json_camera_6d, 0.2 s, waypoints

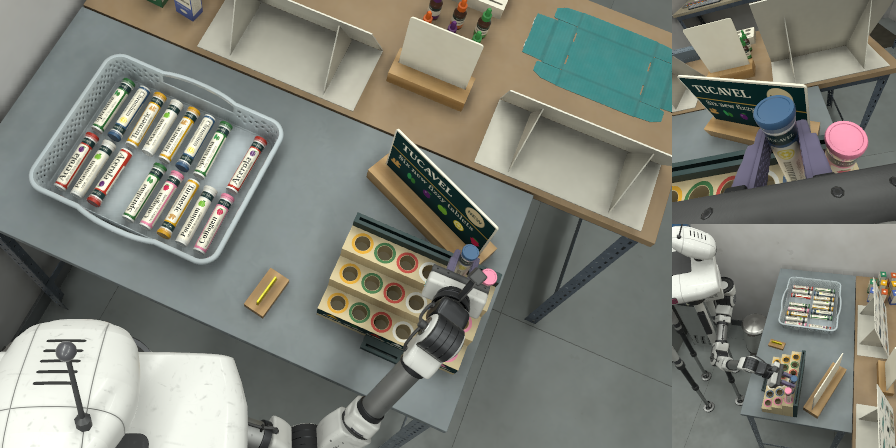R 250 71 1490, 32 -55 77, 92 39 -10, 28. Base. Camera 2494, 7 -37 -93
{"arm": {"position": [0.250, 0.071, 1.490], "rotation": [0.241, -0.740, -0.628, 0.917, 0.386, -0.102], "gripper": 0.028}, "base": [0.000, 0.000, 0.000]}

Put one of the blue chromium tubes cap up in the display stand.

{"arm": {"position": [0.245, 0.083, 1.494], "rotation": [0.212, -0.689, -0.693, 0.918, 0.383, -0.100], "gripper": 0.000}, "base": [0.000, 0.000, 0.000]}
